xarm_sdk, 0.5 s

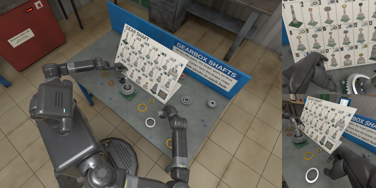R 468 -76 952, -25 34 -91, 81 59 0, 10, tips 15 28 125, 15 64 125, 6 44 74, -10 40 66, -21 39 59. L 458 384 875, 21 -46 -86, -91 -42 0, 63, tips 15 6 125, 15 -100 126, 6 -44 74, -10 -41 66, -22 -39 60. Base. Camera 124 -353 1924, 28 42 -86, 82 -57 -1
right.set_servo_cartesian([468.0, -75.8, 952.2, -179.7, -25.2, 126.0])
right.set_gripper_position(93)
right.move_thumb(15.1, 28.2, 124.5)
right.move_index(15.3, 63.7, 125.5)
right.move_middle(6.4, 43.6, 73.8)
right.move_ring(-9.8, 39.8, 65.7)
right.move_little(-21.3, 38.8, 59.4)
left.set_servo_cartesian([458.5, 384.4, 874.9, 179.8, -30.6, -64.8])
left.set_gripper_position(555)
left.move_thumb(14.8, 6.0, 124.7)
left.move_index(14.7, -99.5, 125.6)
left.move_middle(6.1, -44.0, 74.5)
left.move_ring(-10.2, -40.5, 66.1)
left.move_little(-21.5, -39.0, 59.8)
base.move(0.0, 0.0, 0.0)

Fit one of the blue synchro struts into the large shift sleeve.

right.set_servo_cartesian([425.5, -101.1, 899.5, -180.1, -22.5, 158.9])
right.set_gripper_position(81)
right.move_thumb(15.1, 29.6, 124.8)
right.move_index(15.3, 63.7, 125.7)
right.move_middle(6.4, 43.6, 73.9)
right.move_ring(-9.8, 39.8, 65.8)
right.move_little(-21.1, 38.8, 59.5)
left.set_servo_cartesian([458.7, 384.5, 875.5, 180.2, -30.3, -65.0])
left.set_gripper_position(552)
left.move_thumb(14.9, 5.4, 124.7)
left.move_index(14.8, -99.5, 125.7)
left.move_middle(6.1, -44.0, 74.6)
left.move_ring(-10.4, -40.6, 65.5)
left.move_little(-21.2, -39.1, 60.0)
base.move(-0.1, 0.1, 0.0)
